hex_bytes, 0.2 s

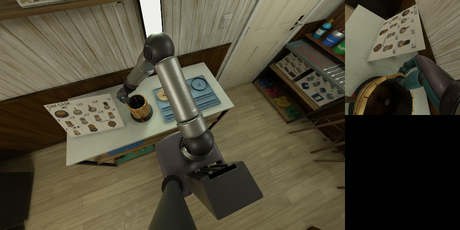R -341 728 460, 2 100 2, -100 2 8, 6, tips 14 35 124, 24 55 126, 6 57 125, -10 43 56, -22 42 51. Base. Camera 918, 0 90 43, 100 0 0

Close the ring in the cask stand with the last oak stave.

8037F283F7F4802800FFF800800800800800800800800800800800800800800800800800800
